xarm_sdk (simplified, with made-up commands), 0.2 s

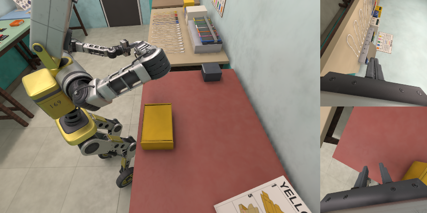R 443 -129 142, 26 0 -97, 0 -100 0, 32. L 591 263 150, 100 -2 -7, 7 0 100, 0. Base. Camera 13 -730 731, 39 51 -77, 75 -66 -7
right.set_servo_cartesian([442.9, -128.9, 142.1, -179.9, -14.8, -0.1])
right.set_gripper_position(247)
left.set_servo_cartesian([591.5, 263.3, 150.4, 93.9, -0.1, 88.6])
left.set_gripper_position(1)
base.move(0.0, 0.0, 0.0)

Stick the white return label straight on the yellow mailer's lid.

right.set_servo_cartesian([439.9, -130.1, 143.4, -179.9, -15.1, -0.1])
left.set_servo_cartesian([589.6, 261.5, 152.6, 93.7, -0.1, 88.7])
left.set_gripper_position(2)
base.move(-35.1, 1.7, -4.0)
